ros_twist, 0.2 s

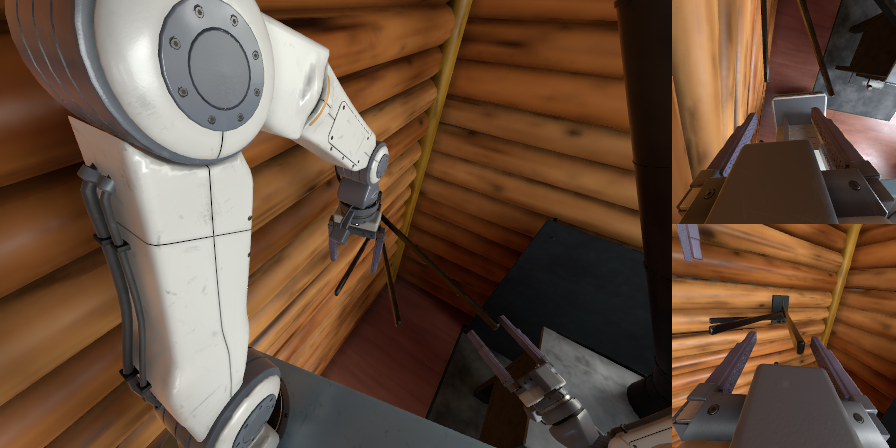R 610 -187 1038, 74 68 0, 68 -74 0, 80. L 593 132 1158, 0 0 -100, 0 -100 0, 80. Camera 238 50 1596, 70 24 -67, 34 -94 1

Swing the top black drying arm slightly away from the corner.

right_twist: {linear: {x: -0.093, y: -0.124, z: 0.079}, angular: {x: 0.00, y: 0.00, z: 0.00}}
right_gripper: {position: 0.080}
left_twist: {linear: {x: 0.000, y: 0.001, z: 0.000}, angular: {x: 0.00, y: 0.00, z: 0.00}}
left_gripper: {position: 0.080}
